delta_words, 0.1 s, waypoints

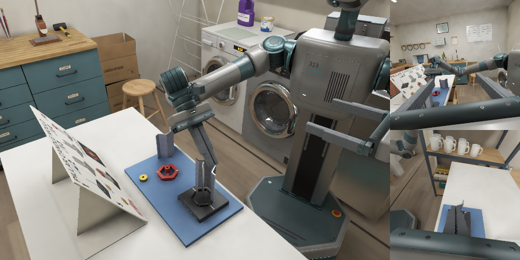R 43 545 611, 42 72 -55, -80 0 -60, 2. L 319 379 596, -70 7 71, 71 -5 70, 128. Base. Camera 1567, -1 58 82, 100 1 0

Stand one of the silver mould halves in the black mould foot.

R left 3 down 6 near 2 tipaway 0 close 2 L right 0 tipaway 0 B500500500
